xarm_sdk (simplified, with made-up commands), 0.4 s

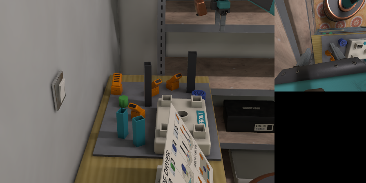R 301 -463 298, -1 0 -100, 6 100 0, 66. Base. Camera 892 1083 873, -12 -86 -49, -99 15 -2
arm.set_servo_cartesian([301.2, -462.6, 298.5, 179.9, -0.6, 176.7])
arm.set_gripper_position(509)
base.move(0.0, 0.0, 0.0)

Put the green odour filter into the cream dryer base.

arm.set_servo_cartesian([412.4, -450.5, 275.8, 179.9, 0.0, 158.8])
base.move(0.0, -0.1, 0.0)
